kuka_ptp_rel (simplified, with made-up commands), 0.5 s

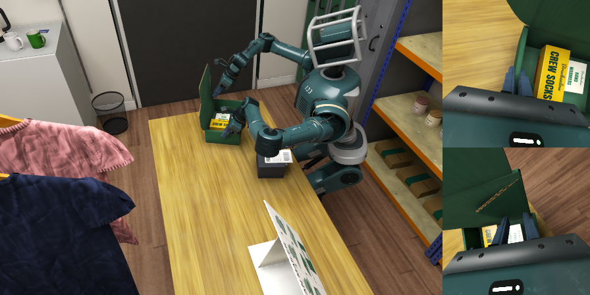R joints 98 25 -83 100 68 -84 75, 544 -40 941, 56 10 -82, 3 -99 -10, 30. L joints 111 46 -111 126 -115 73 -94, 470 162 861, 55 1 -84, 2 -100 0, 9. Torso joints 249. Base. Camera 270 1274 1884, 14 -70 -70, -98 -17 -2

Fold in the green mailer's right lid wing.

R: PTP_REL {A1 -0.08, A2 7.20, A3 1.74, A4 11.09, A5 4.84, A6 -0.36, A7 5.16}
L: PTP_REL {A1 0.02, A2 0.06, A3 0.00, A4 0.03, A5 0.00, A6 -0.02, A7 -0.02}
L: GRIP(6.0)
